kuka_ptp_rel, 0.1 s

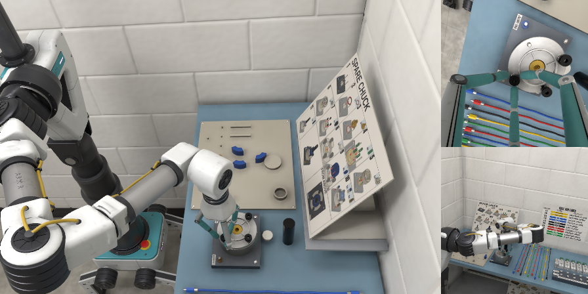R joints 108 64 -119 124 89 -74 66, 481 -304 85, 0 1 -100, 99 -15 0, 24, tips 0 -18 199, 15 10 199, -16 9 200. Torso joints 410. Base. Camera 591 -821 1073, -10 64 -76, 99 5 -9

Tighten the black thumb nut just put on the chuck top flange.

PTP_REL {A1 -0.30, A2 0.18, A3 0.32, A4 0.23, A5 -0.37, A6 -0.10, A7 -12.08}
GRIP(24.2)
